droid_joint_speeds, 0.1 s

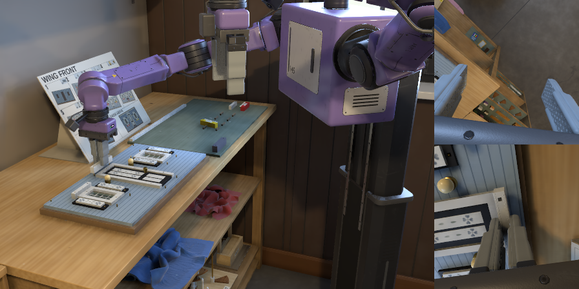R joints 71 20 104 50 40 102 -58, 643 -186 63, 0 -1 -100, 82 -57 0, 11. L joints 164 62 41 114 -14 -121 81, 401 300 395, 0 0 -100, 0 100 0, 94. Torso joints 824. Base. Camera 610 1091 600, -22 -90 -37, -97 24 -1

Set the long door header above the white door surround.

[-0.04, 0.01, 0.00, 0.00, 0.00, -0.04, 0.01, 1.00, 0.00, 0.00, 0.00, 0.00, 0.00, 0.00, 0.00, 0.00, 0.000, 0.000, 0.000, 0.00]
